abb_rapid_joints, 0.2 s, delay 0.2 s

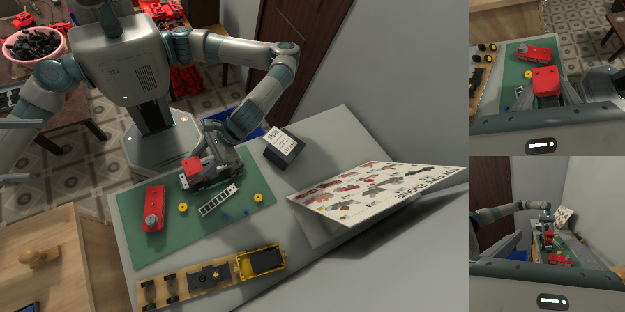R joints 48 54 11 120 -57 75 -8, 463 -269 1094, 30 94 -13, 95 -31 -3, 128. L joints 106 41 -90 100 -54 64 -36, 595 55 914, -2 -65 -76, -100 4 0, 58. Torso joints 448. Base. Camera 866 8 1556, -36 27 -90, 46 88 8
T_ROB_R: MoveAbsJ [47.6,54.4,10.7,119.8,-56.6,75.5,-8.0], vmax, fine, tool0;
T_ROB_R: g_MoveTo 128.0;
T_ROB_L: MoveAbsJ [105.7,40.8,-89.9,99.5,-53.6,63.8,-36.2], vmax, fine, tool0;
T_ROB_L: g_MoveTo 57.6;
Set_torso [447.6];
Set_base [0.0,0.0,0.0];

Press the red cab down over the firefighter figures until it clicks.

T_ROB_R: MoveAbsJ [47.7,54.5,10.7,119.8,-56.6,75.5,-7.9], vmax, fine, tool0;
T_ROB_L: MoveAbsJ [102.8,41.6,-92.1,101.7,-56.0,60.0,-37.2], vmax, fine, tool0;
T_ROB_L: g_MoveTo 47.5;
Set_base [-0.1,0.0,0.0];
